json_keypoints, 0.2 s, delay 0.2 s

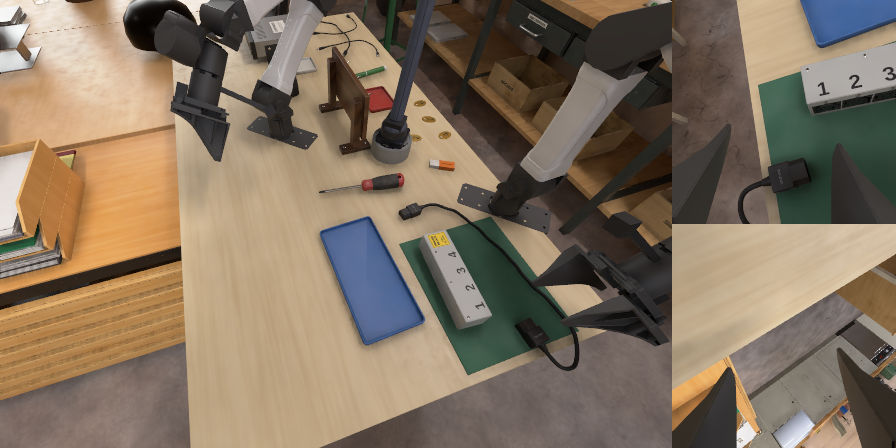R 295 -292 112, 72 5 -69, 46 71 53, 75. L 325 365 117, 54 -50 -68, -84 -38 -39, 75. Camera 617 153 553, -51 -26 -82, -45 89 -1
{"right": {"points": [208.6, -298.1, 195.3, 273.3, -326.3, 87.2, 317.1, -258.6, 137.5]}, "left": {"points": [259.6, 424.5, 198.6, 285.1, 346.8, 98.8, 364.6, 383.3, 135.9]}}

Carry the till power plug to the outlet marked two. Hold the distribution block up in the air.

{"right": {"points": [206.2, -291.5, 194.5, 272.5, -319.5, 87.3, 313.4, -249.1, 136.4]}, "left": {"points": [260.1, 424.9, 197.9, 285.0, 347.9, 97.9, 363.4, 382.5, 133.9]}}
